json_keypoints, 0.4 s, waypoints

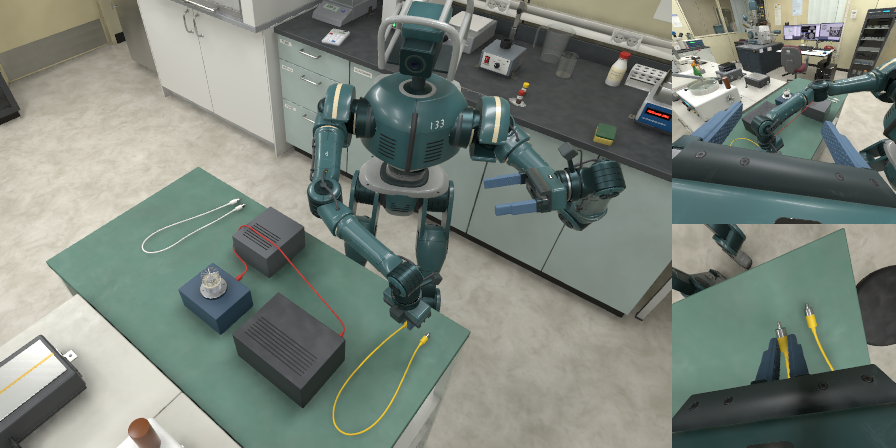R 539 40 56, -13 13 -98, 61 79 2, 12. L 463 171 439, 12 -96 -23, -96 -6 -27, 110. Base. Camera 1221 -43 1085, -69 -10 -71, -16 99 1
{"right": {"points": [554.1, 25.0, 173.8, 528.9, 27.5, 55.4, 548.5, 53.2, 56.2]}, "left": {"points": [448.0, 287.0, 467.1, 400.2, 167.6, 421.6, 525.3, 175.1, 456.4]}, "base": [0.0, 0.0, 0.000]}

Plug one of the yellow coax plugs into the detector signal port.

{"right": {"points": [508.2, -32.6, 231.1, 512.8, -22.8, 111.2, 530.4, -13.7, 114.3]}, "left": {"points": [448.0, 287.0, 466.6, 400.3, 167.5, 421.0, 525.3, 175.0, 455.7]}, "base": [0.2, 0.0, 0.001]}
